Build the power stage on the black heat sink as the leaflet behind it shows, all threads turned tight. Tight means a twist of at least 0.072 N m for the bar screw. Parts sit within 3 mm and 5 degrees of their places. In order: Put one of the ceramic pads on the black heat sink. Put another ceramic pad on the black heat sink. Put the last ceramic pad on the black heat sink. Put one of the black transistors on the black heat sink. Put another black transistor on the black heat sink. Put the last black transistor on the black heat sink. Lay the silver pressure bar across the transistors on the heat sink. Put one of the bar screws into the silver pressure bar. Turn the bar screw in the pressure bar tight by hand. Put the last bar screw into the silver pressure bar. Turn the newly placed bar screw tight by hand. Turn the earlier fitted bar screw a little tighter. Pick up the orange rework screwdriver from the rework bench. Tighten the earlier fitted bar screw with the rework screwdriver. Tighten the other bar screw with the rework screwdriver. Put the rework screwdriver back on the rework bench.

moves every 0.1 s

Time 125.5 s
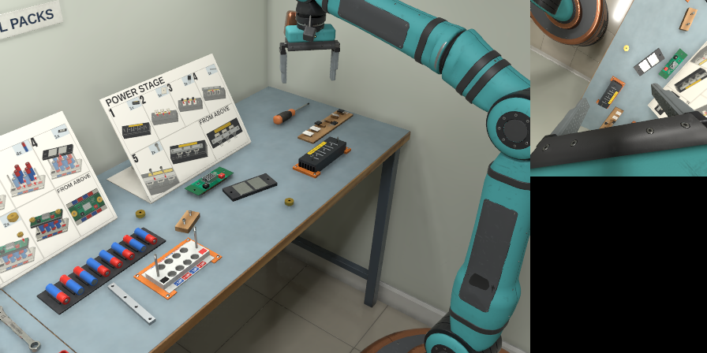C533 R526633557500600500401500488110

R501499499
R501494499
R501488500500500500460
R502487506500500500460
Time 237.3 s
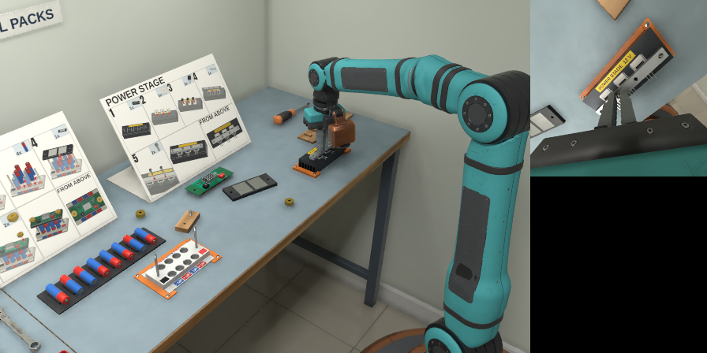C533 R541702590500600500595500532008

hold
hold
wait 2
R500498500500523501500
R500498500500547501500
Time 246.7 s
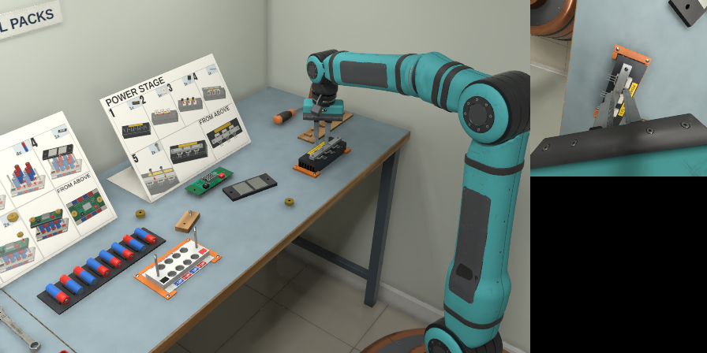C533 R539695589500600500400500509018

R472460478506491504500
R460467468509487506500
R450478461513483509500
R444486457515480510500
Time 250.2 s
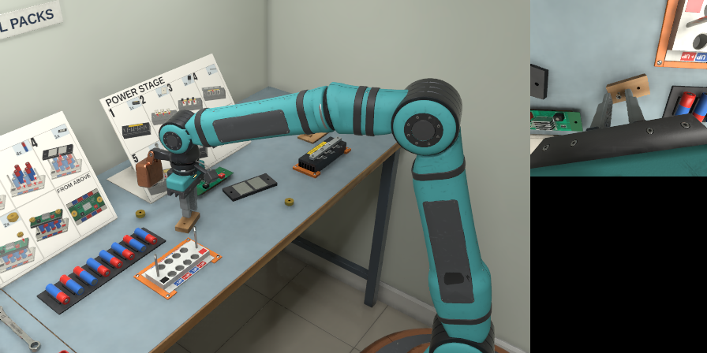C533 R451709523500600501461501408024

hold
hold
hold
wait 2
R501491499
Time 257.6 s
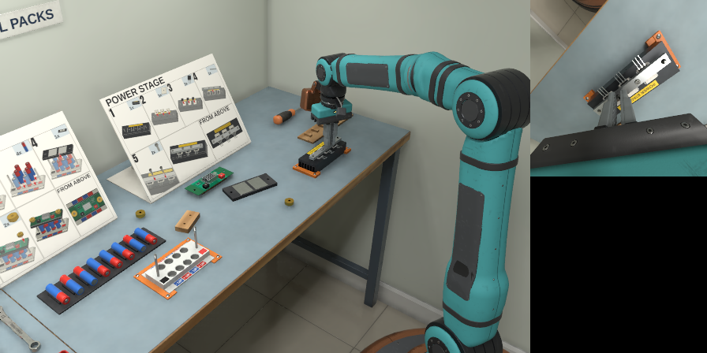C533 R547702598500600500405500470008

R501498500501564500500
R501498500500565500500
R501498500500565500500
R501498500500565500500
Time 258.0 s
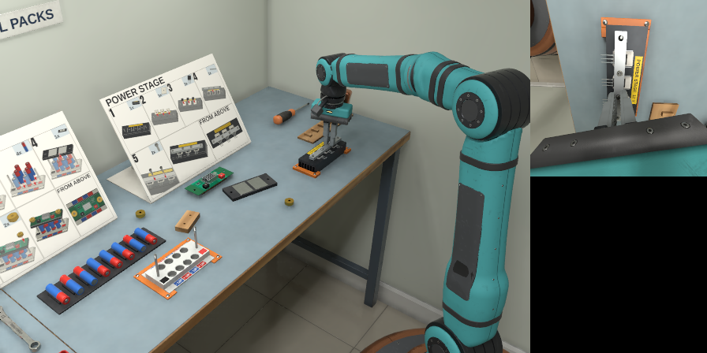C533 R547702598500600499413500549008

R501498500501564500500
R501498500501564500500
R501498500500564500500
R501498499500565500500
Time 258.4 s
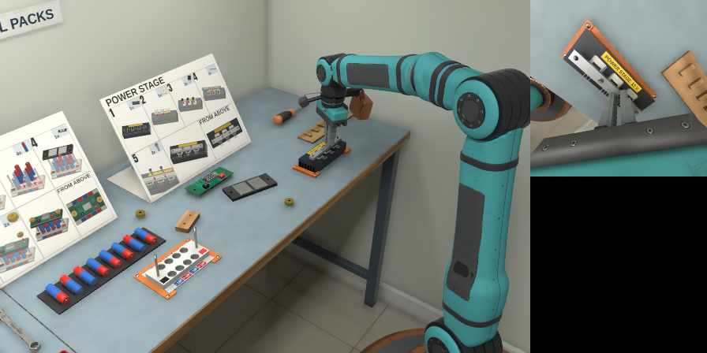C533 R547702598500600500475500597008

R501498499500565500500
R501498499500565500500
R501498499499564500500
R501498499499554500500
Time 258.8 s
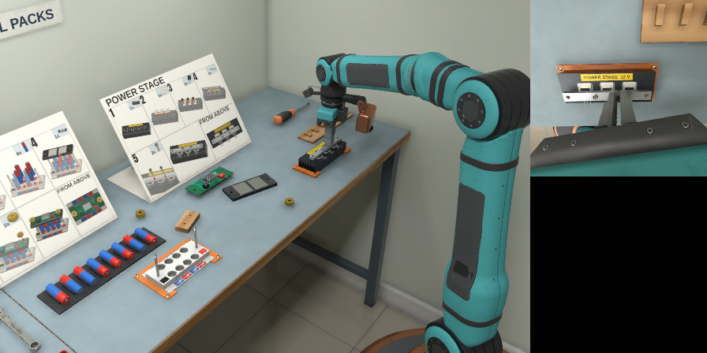C533 R547702598500600501553499585008

R501498499500533500500
hold
R501498499500503500500
hold
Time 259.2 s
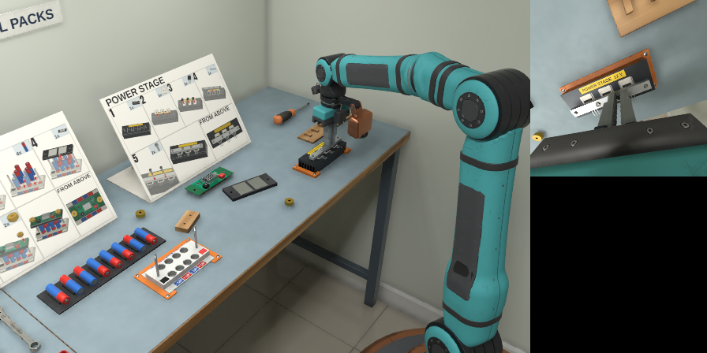C533 R547702598500600500575500566008

hold
R501498499500500500510
R501498499500500500507
hold
hold
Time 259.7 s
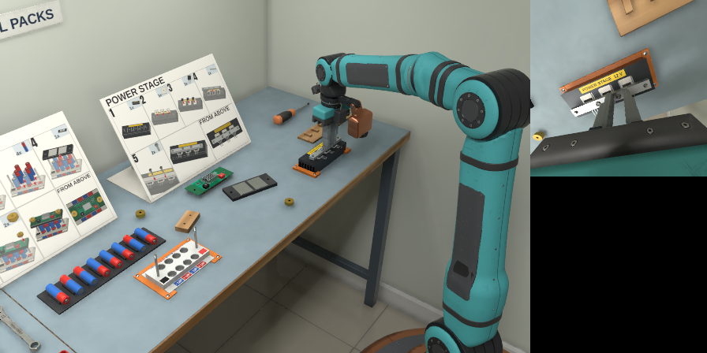C533 R547702598500600500576500566018

R501499499500490500500
R501499499500468500500
R501499499500449500500
R501499499500438500500
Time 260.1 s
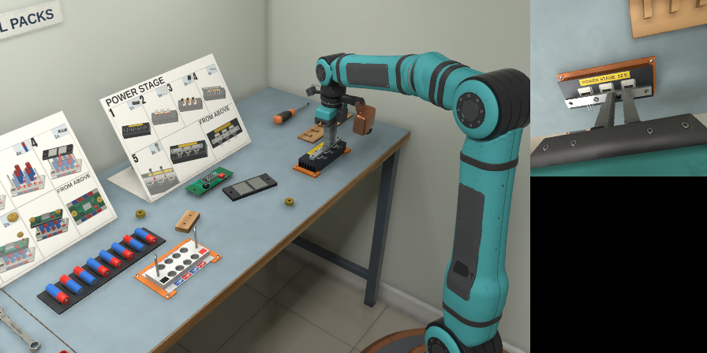C533 R547702598500600500551500586015

R501498499500436500500
R501498499500435500500
R501498499500435500500
R500499499500435500500
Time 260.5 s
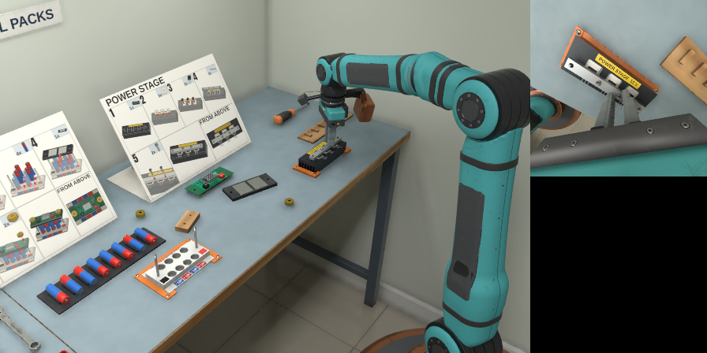C533 R547702598500600500472500596015

R500499500500436500500
R501498500500436500500
R501498499501436501500
R501498499501435501500
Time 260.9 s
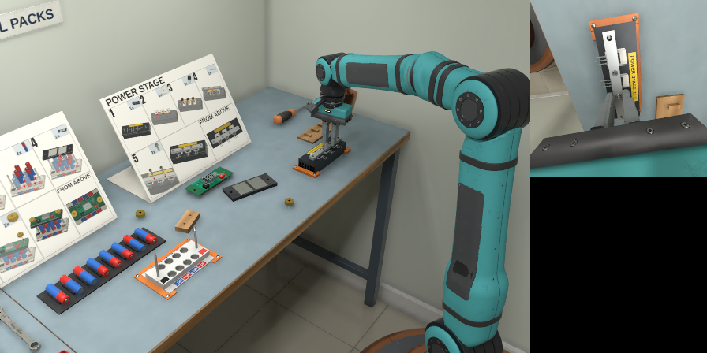C533 R547702598500600500411500546015

R501499499500435500500
R501499499500435500500
R501499499500435500500
R501498499500436500500
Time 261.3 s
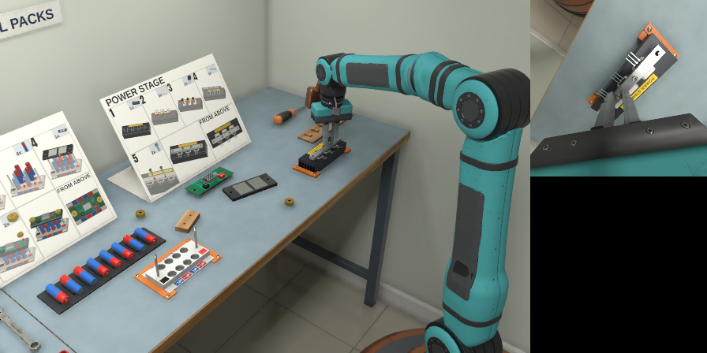C533 R547702598500600500406500466015

R501498499500436500500
R500499500500436500500
R501499499500435500500
R501499499500435500500
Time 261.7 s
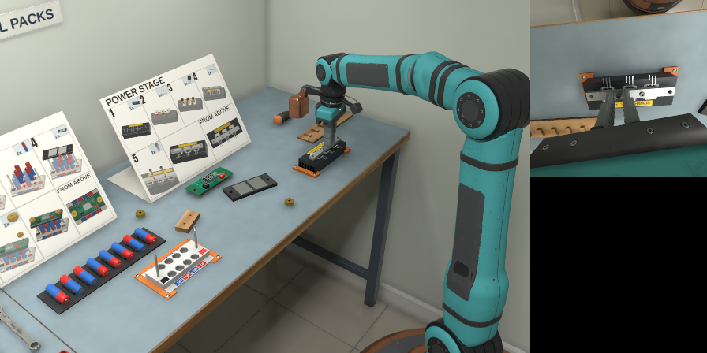C533 R547702598500600500460501409015

R501499499500435500500
R501499500499435500500
R501499500499435500500
R501499499500436500500
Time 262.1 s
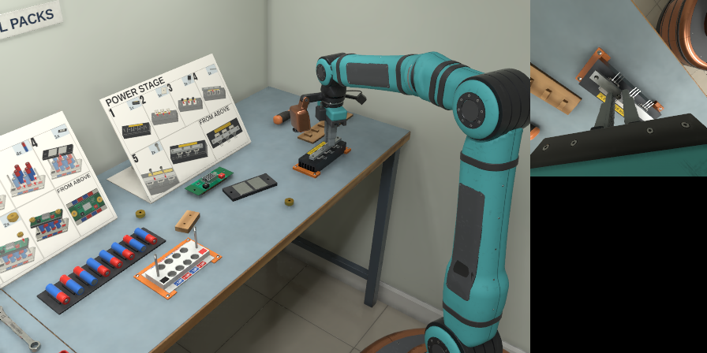C533 R547702598500600500539500408015

R500498499500436500500
R500498499500436500500
R500499499500435500500
R501499499500435500500
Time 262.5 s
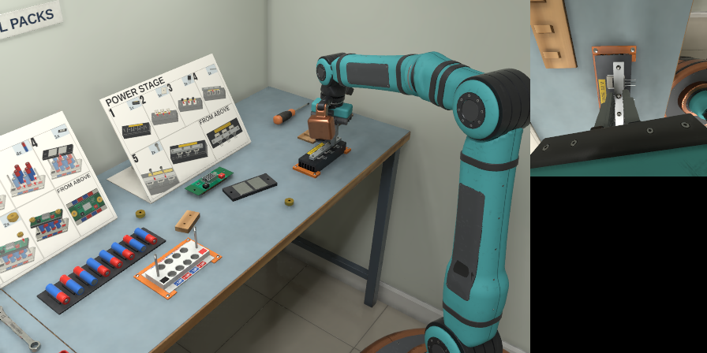C533 R547702598500600500594500465015

R501499499500437499500
R501499499500454499500
R501499500500475500485
R501498499500492500500
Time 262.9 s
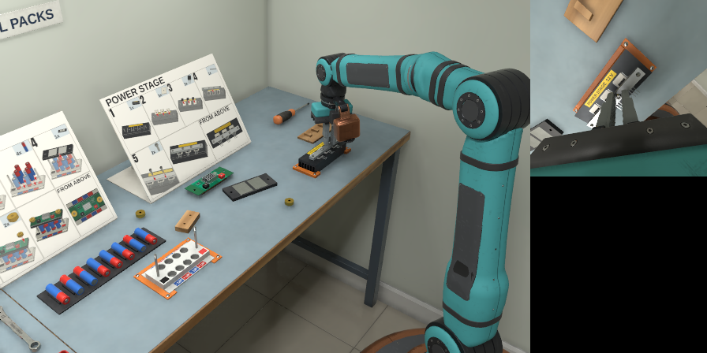C533 R547702598500600500597500525008

hold
hold
hold
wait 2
R501498499500504500500
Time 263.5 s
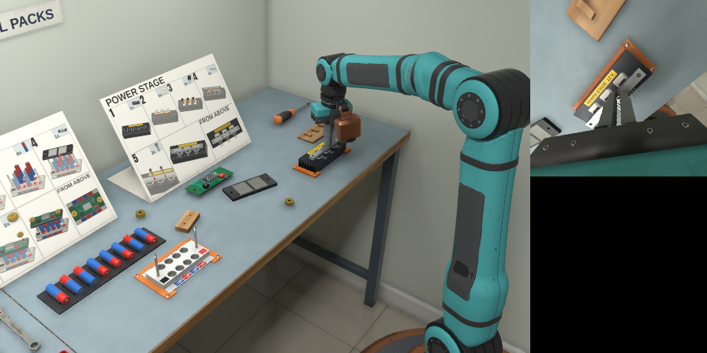C533 R547702598500600500597500526008

R501498499500509500500
R501498499500515500500
R501498499500519500500
R501498499500525500500
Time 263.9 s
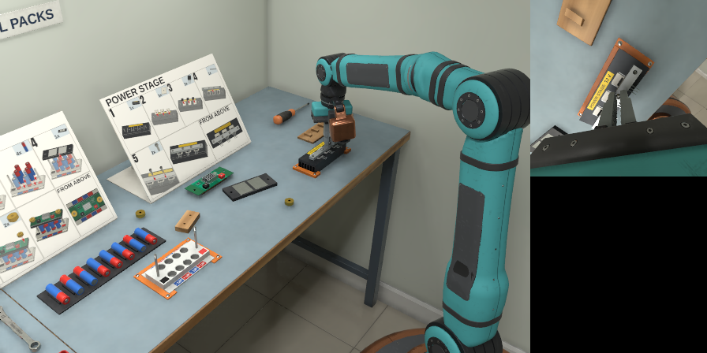C533 R547702598500600500600500507008

R501498499500530500500
R501498499500536500500
R501498499500541500500
R501498499500547500500
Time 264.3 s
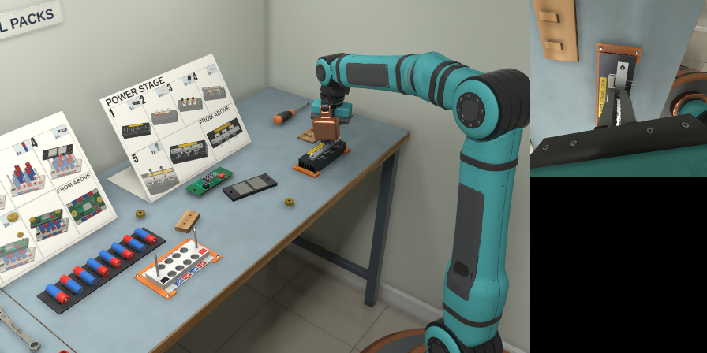C533 R547702598500600500592500461008

R501498499500549501500
R501498499500542501500
R501498499500532501500
R501498499500525500500
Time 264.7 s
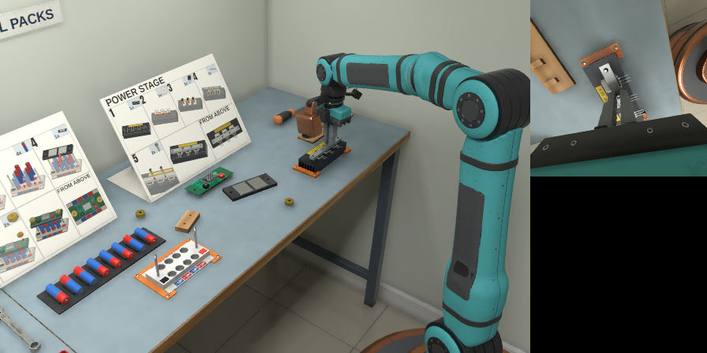C533 R547702598500600500562500422008

R501498499500522500500
R501498499500522500500
R501498499500523500500
R501498499500535500500
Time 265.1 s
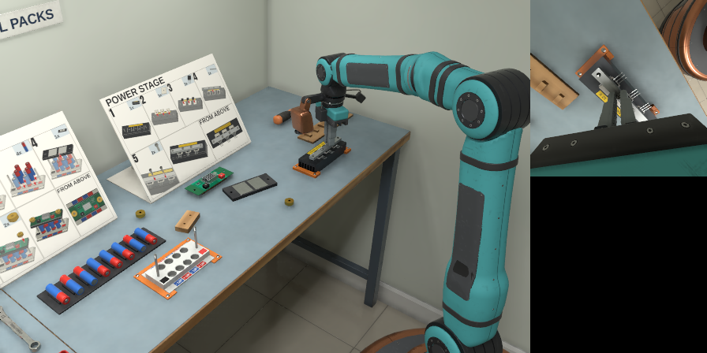C533 R547702598500600500537500407008

R501498499500550500500
R501498499500562500500
R501498499501566500500
R501498499501566500500
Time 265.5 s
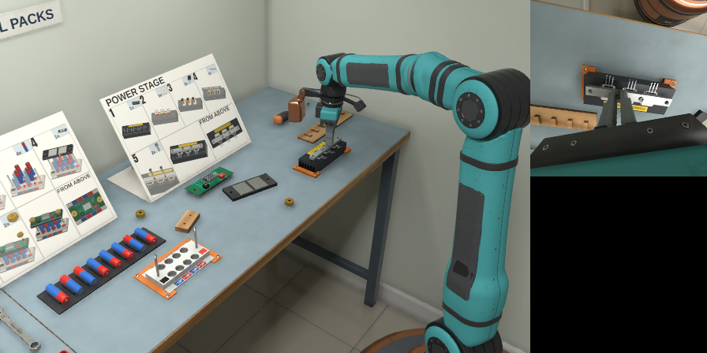C533 R547702598500600500463500407008

R501498499501564500500
R501498499500552500500
R501498499500537500500
R501498499500526500500
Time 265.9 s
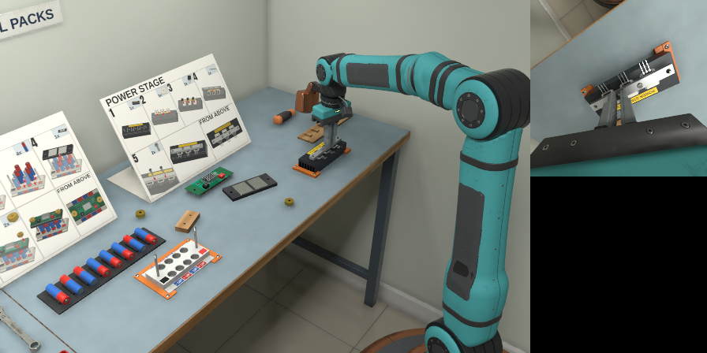C533 R547702598500600500416500445008

R501498499500522500500
R501498499500522500500
R501498499500523500500
R501498499500534500500
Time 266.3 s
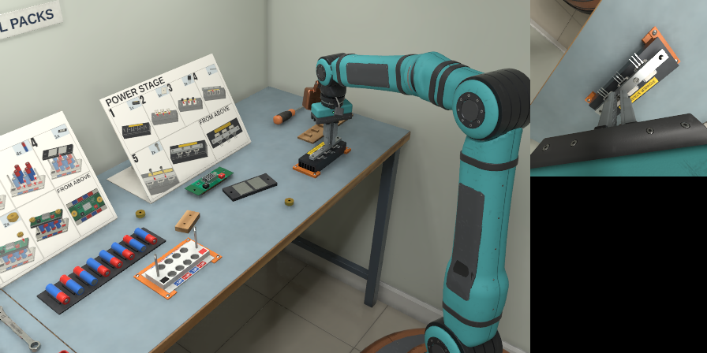C533 R547702598500600500404500472008

R501498499500549500500
R501498499500561500500
R501498499500565500500
R501498499500566500500
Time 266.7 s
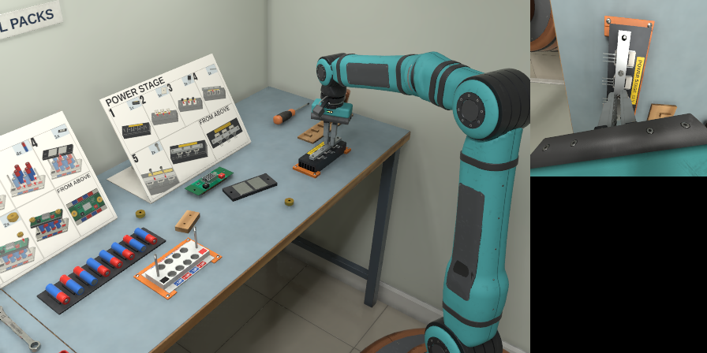C533 R547702598500600500410500544008

R501498499500566500500
R501498499500566500500
R501498499500566500500
R501498499500566500500
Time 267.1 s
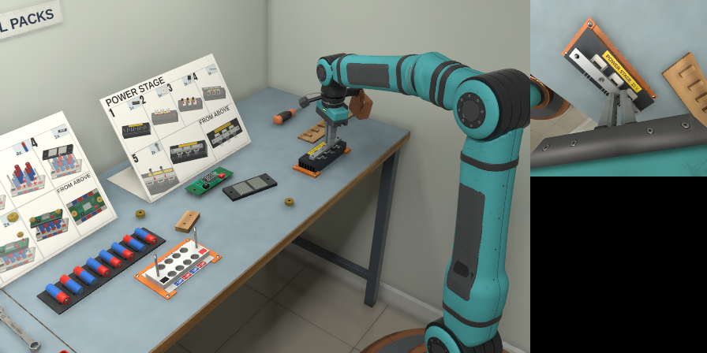C533 R547702598500600500473500596008

R501498499500566500500
R501498499500567500500
R501498499500566500500
R501498499499556500500
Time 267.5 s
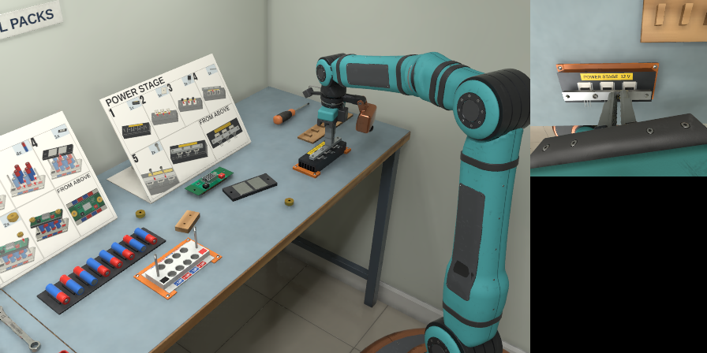C533 R547702598500600501552499585008

R501498499499542501500
R501498500500525501500
R501498500500512500500
hold
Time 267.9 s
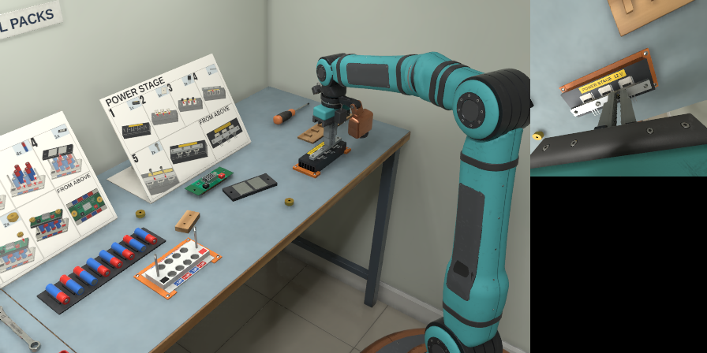C533 R547702598500600500576500565008

hold
hold
R500498499501500500510
R500498499501500500507
hold
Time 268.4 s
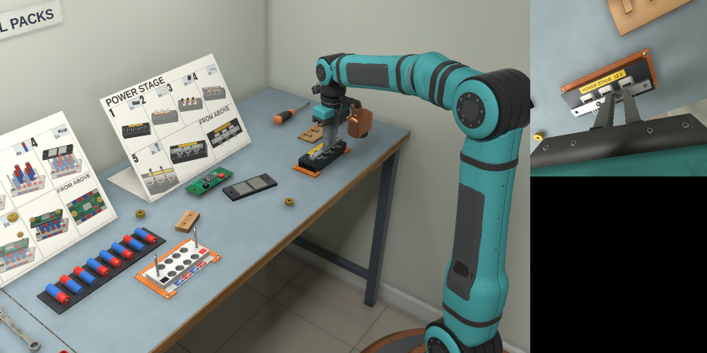C533 R547702598500600500576500565015

hold
R501499500500491500500
R501498499500470500500
R501498499500450500500
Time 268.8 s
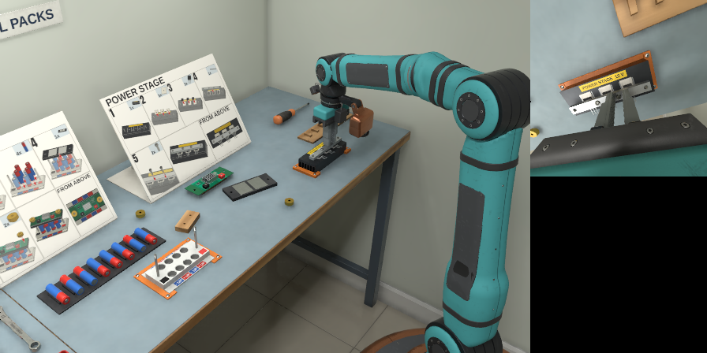C533 R547702598500600500567500575015

R501498499500439500500
R501499499500436500500
R501499499500436500500
R501499499500435500500
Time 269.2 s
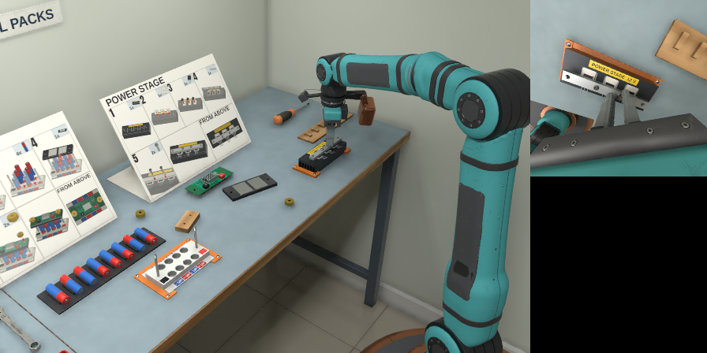C533 R547702598500600500495500600015

R501499499500435500500
R501499500500435500500
R500499500500436500500
R500498499501436500500
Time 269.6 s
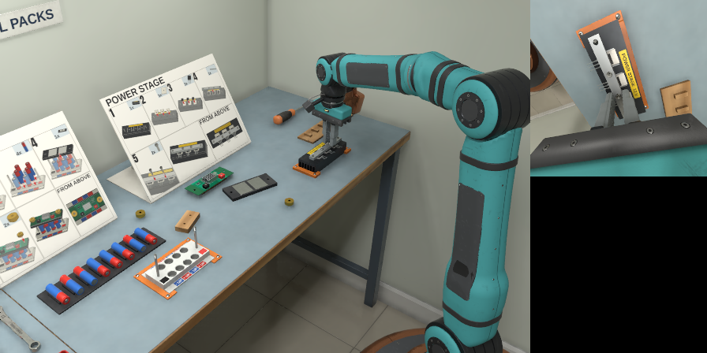C533 R547702599500600500424501565015

R501498499501435500500
R501498499500435500500
R501499499500435500500
R501499499500435500500
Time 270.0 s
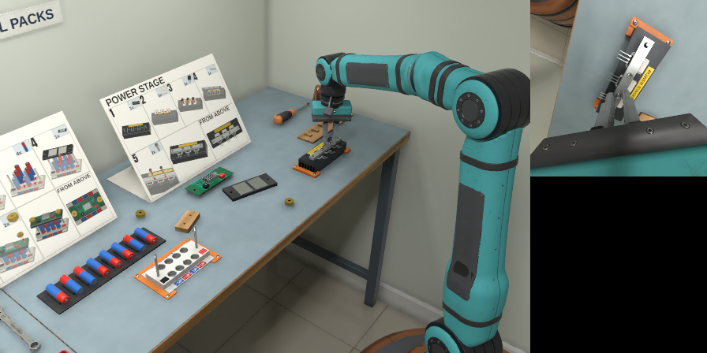C533 R547702598501600500401501488015

R501499499500435501500
R501499499500436500500
R501499500500436500500
R501499499500435500500
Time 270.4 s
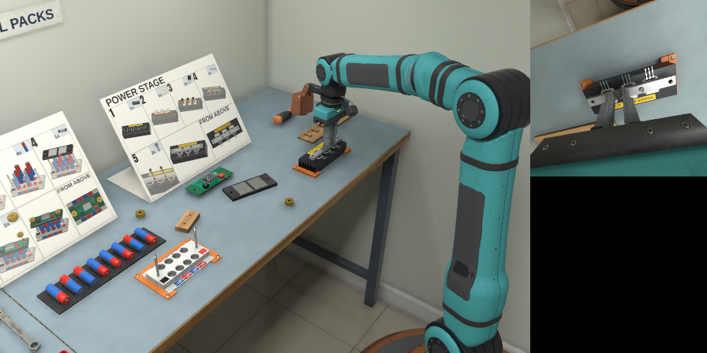C533 R547702598500600500440501420015

R501498499500435500500
R501499499500435500500
R500499499499436500500
R501499499499436500500
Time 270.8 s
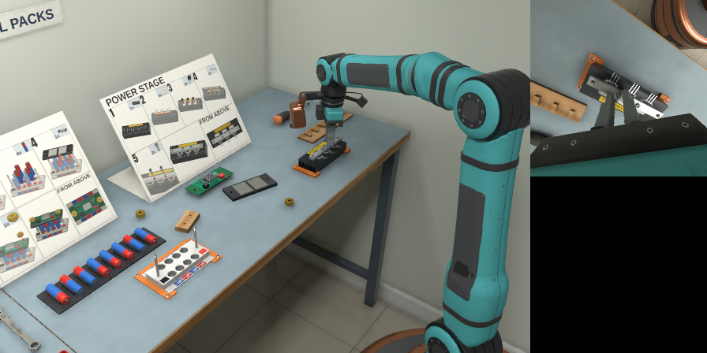C533 R547702598500600501518501402015

R501499500500435500500
R501498500500435500500
R500498499500435500500
R500499499500436500500
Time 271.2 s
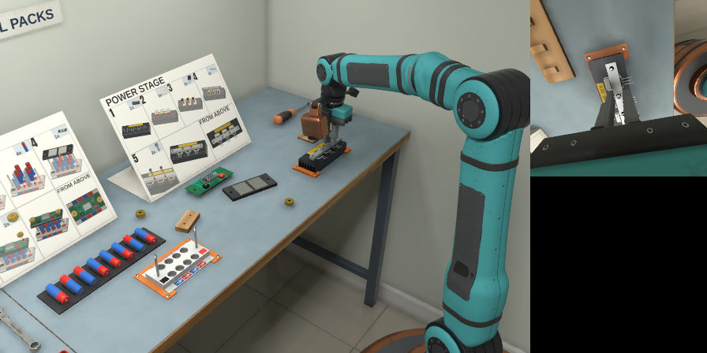C533 R547702598500600500584500445015

R501499499500436500500
R501499499500436499500
R501499499500451499500
R500499499500473500485
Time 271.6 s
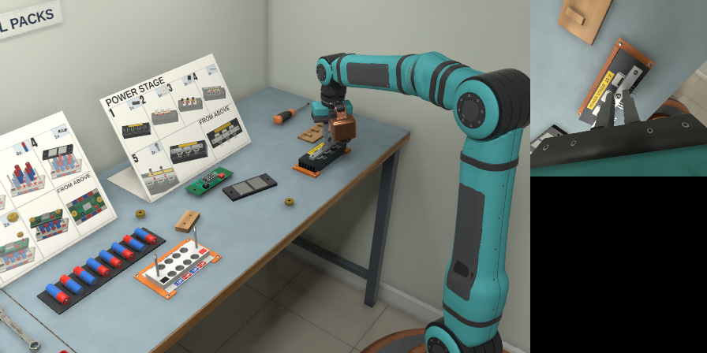C533 R547702598500600500598500519015

hold
hold
hold
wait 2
R501498499500504500500
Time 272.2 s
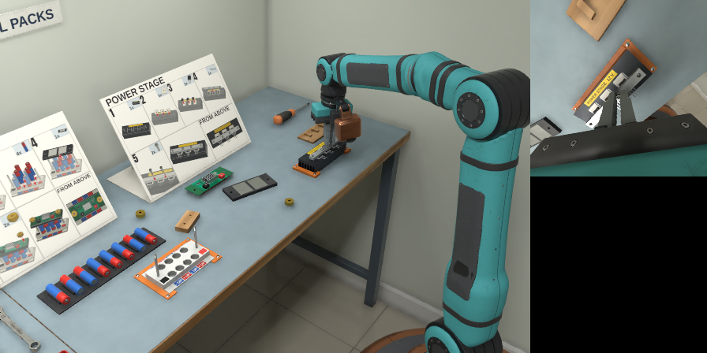C533 R547702598500600500597500526008

R501498499500509500500
R501498499500515500500
R501498499500519500500
R501498499500525500500
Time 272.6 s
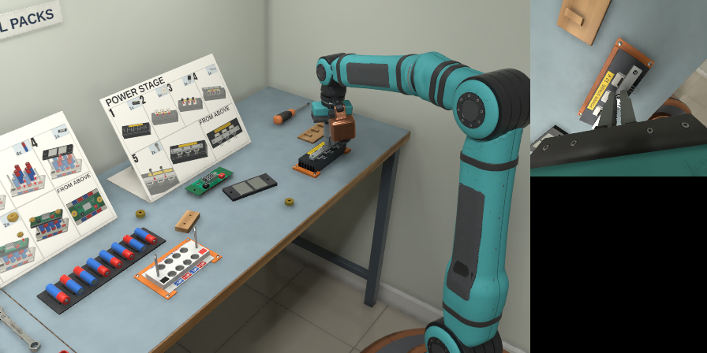C533 R547702598500600500600500507008

R501498499500530500500
R501498499500536500500
R501498499500541500500
R501498499500547500500
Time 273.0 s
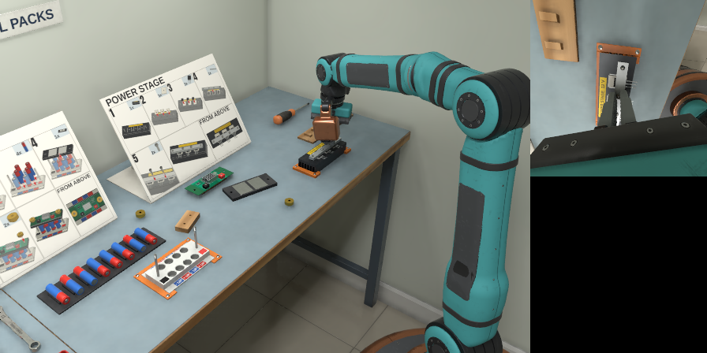C533 R547702598500600500592500461008

R501498499500552500500
R501498499500558500500
R501498499500560500500
R501499499500481500500
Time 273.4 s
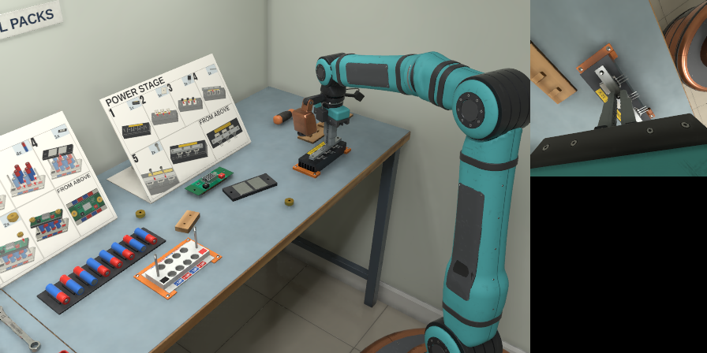C533 R547702598500600500546499411008

hold
hold
hold
hold
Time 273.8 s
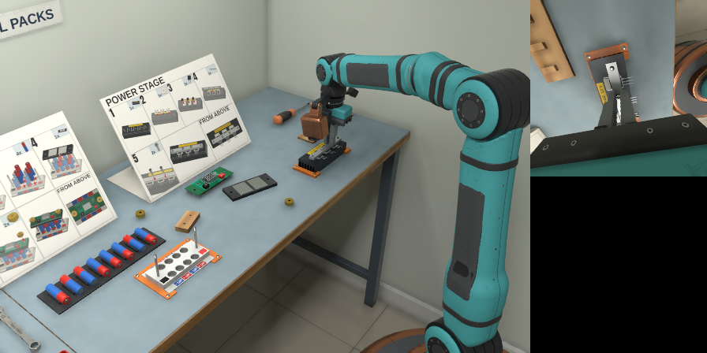C533 R547702598500600500579500439008

R501499499500522500500
R501499499500545500500
R501499499500560500500
R501499499500563500500
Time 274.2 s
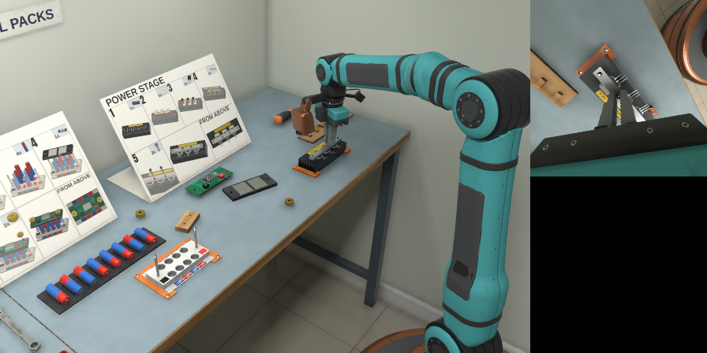C533 R547702598500600500536500407008

R501499499500564500500
R501499499501564500500
R501499499501564500500
R501499499501564500500
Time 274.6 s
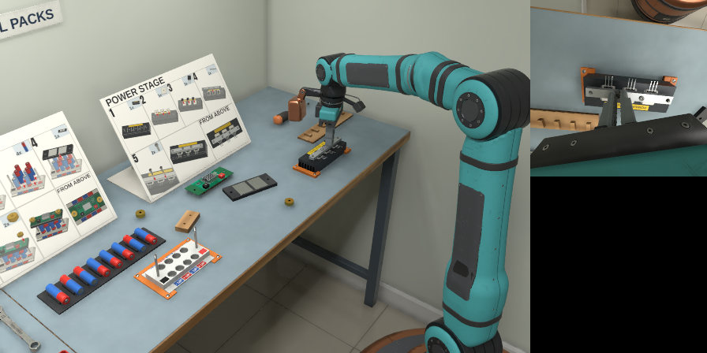C533 R547702598500600500458500409008

R501498499500564500500
R501498499500564500500
R501498499501564500500
R501498499501564500500
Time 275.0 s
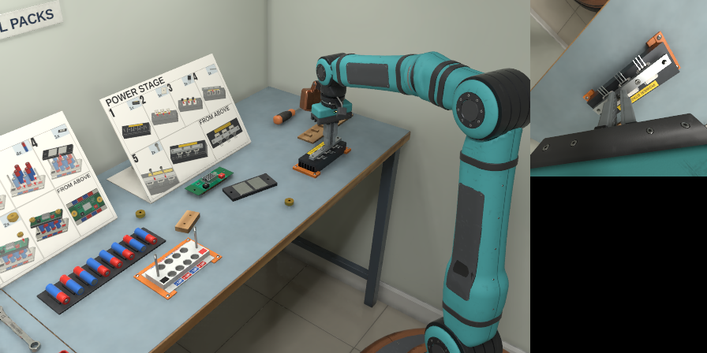C533 R547702598500600500405500468008

R501498499501564500500
R501498499500564500500
R501498499500564500500
R501498499500564500500
